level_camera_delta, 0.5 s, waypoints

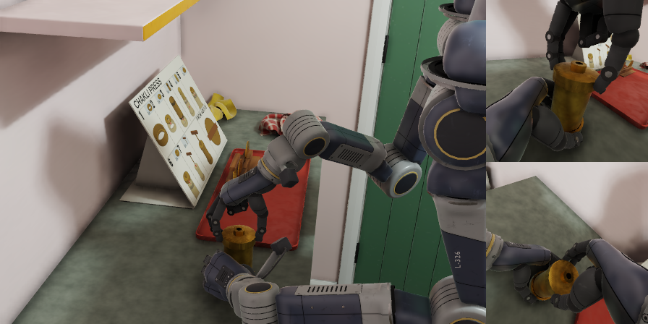R 9 598 919, 0 100 -1, -100 0 7, 58, tips 16 10 124, 25 83 125, 7 83 125, -11 43 56, -22 42 51. L 12 686 922, 27 61 74, 84 23 -49, 58, tips 15 -9 124, 21 -81 125, 4 -85 125, -12 -82 122, -27 -80 109. Base. Camera 1511, 1 44 90, 100 -3 0

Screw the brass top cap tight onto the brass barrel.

R499500501501605499485t500526496i498485498m499486497r500500500l500500500 L499501499500500500485t498485499i500506500m500507499r500502500l499500500 B500500500
